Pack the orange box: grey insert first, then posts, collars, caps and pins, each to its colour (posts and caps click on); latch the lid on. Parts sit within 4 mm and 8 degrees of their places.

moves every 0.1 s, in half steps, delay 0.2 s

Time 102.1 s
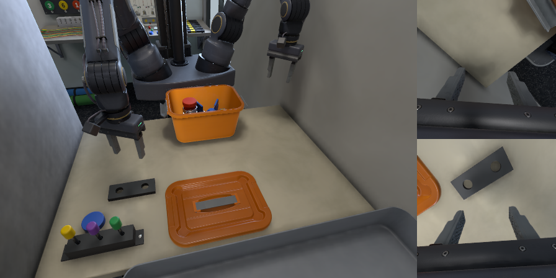C539 R441612360500600500402500519068e428502418 L566590451500600500418500557065e552482510

R442544388498486499500
R450540399498486499500
R457532416498488499500
R472522441497492501500
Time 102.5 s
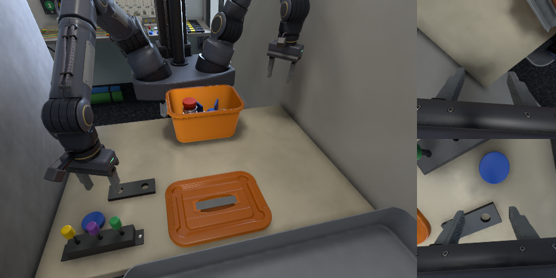C539 R429622337500600500400500508068e423522404 L566590451500600500418500557065e552482511

R481514461499496502500
R495504484
hold
R501496503498500499500
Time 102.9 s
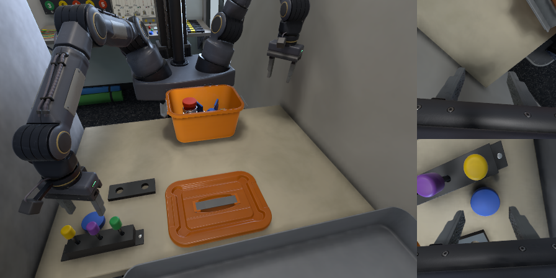C539 R424626327500600500400500504068e421535399 L566590451500600500418500557065e552482511

hold
R499498502
R500502500500500500504
R502518501
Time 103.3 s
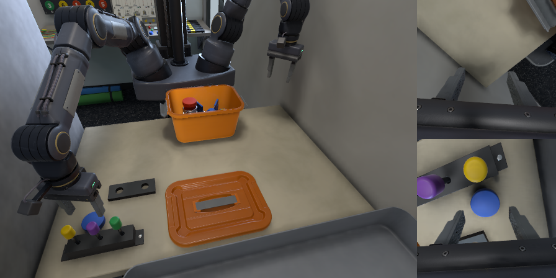C539 R424625327500600500400500504068e421534399 L566590451500600500418500557065e552482511

R504534502
R502546501
R500546500
R499536502
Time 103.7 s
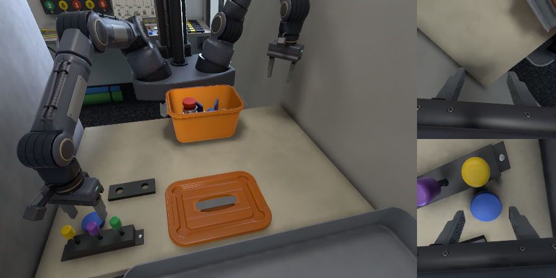C539 R425632327500600500400500504068e421539398 L566590451500600500418500557065e552482511

R501520503
hold
R499500502
hold
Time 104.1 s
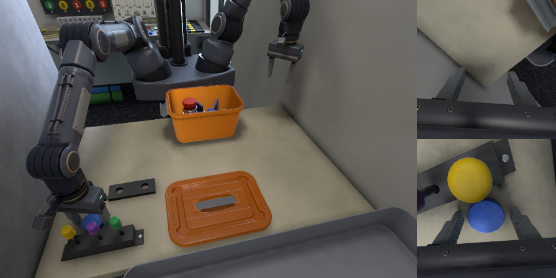C539 R425637327500600500400500504072e421542397 L566590451500600500418500557065e552482511

hold
hold
R501498503
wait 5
R501498503
hold
hold
hold
R499498502500500500460
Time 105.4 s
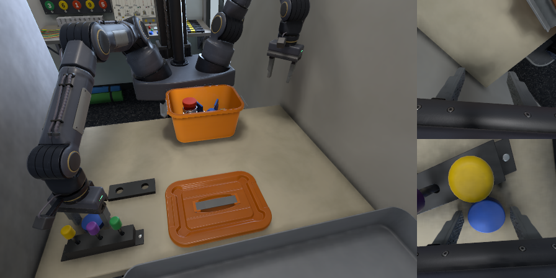C539 R425637327500600500400500504072e422542397 L566590451500600500418500557065e552482511

R499498502500500500460
R499498502500500500460
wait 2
R501498503500500500460
R501498503500500500490
R501498503500500500490
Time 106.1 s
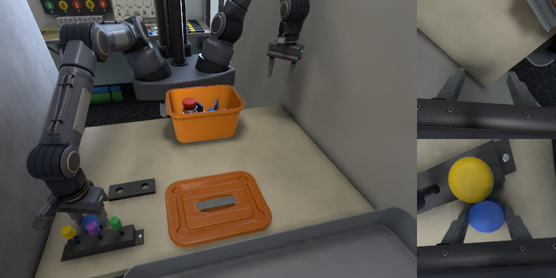C539 R425637327500600500400500504054e422542397 L566590451500600500418500557065e552482511

R500490504500500500490
R503474508
R519456525
R541442552
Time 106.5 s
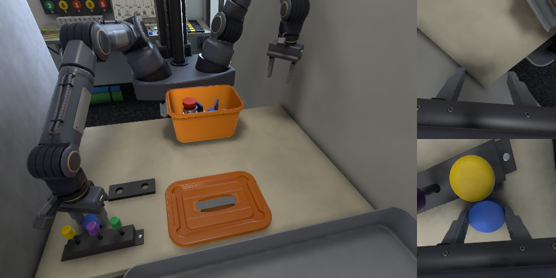C539 R425636328500600500400500504054e422540397 L566590451500600500418500557065e552482511

R558436576
R567440590
R574444598500500500500
R576446599
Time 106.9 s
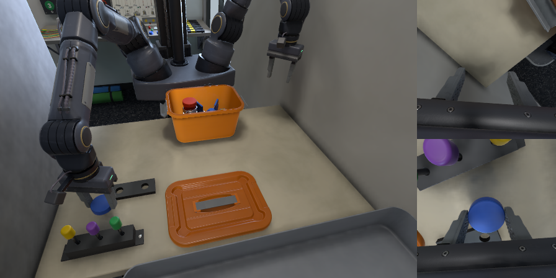C539 R434625339500600500400500504054e426519405 L566590451500600500418500557065e552482511

R577446601
R577446601
R576448599
R574448598
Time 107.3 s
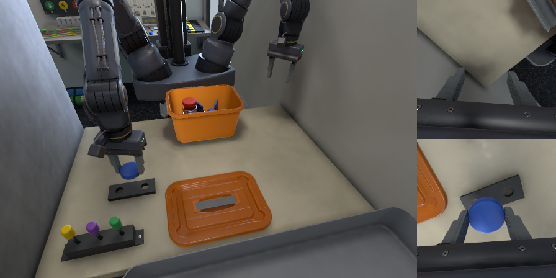C539 R450613360500600499400500504054e432501419 L566590451500600500418500557065e552482510

R574448598
R575448596
R576452599
R576460599
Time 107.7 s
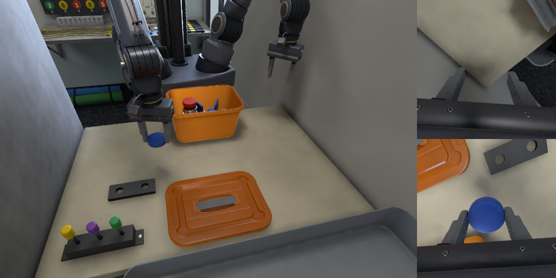C539 R466602381500600499400500504054e437490433 L566590451500600500418500557065e552482510

R578472602
R579488605
R581498606
R583500607
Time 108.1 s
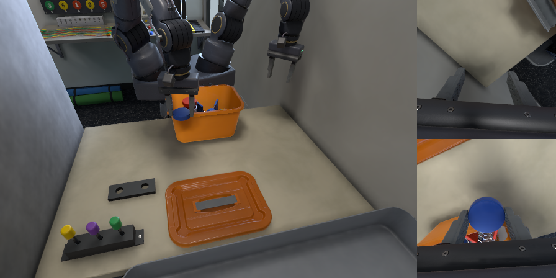C539 R483595402500600499400500504054e442485445 L566590451500600500418500557065e552482510

R571510594
R556532575
R536544549
R513540522
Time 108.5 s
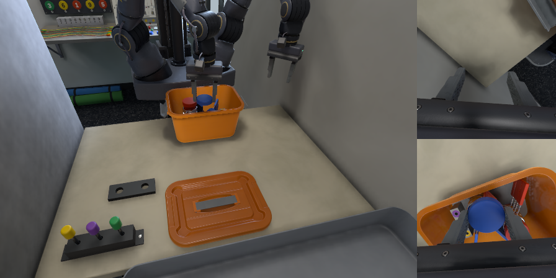C539 R499597423500600499400500504054e452485452 L566590451500600500418500557065e552482510

R502526505
hold
hold
hold
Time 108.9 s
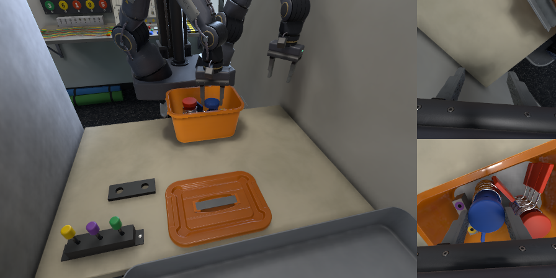C539 R503605427500600500400500504054e457487452 L566590451500600500418500557065e552482510

hold
hold
R496498500
hold
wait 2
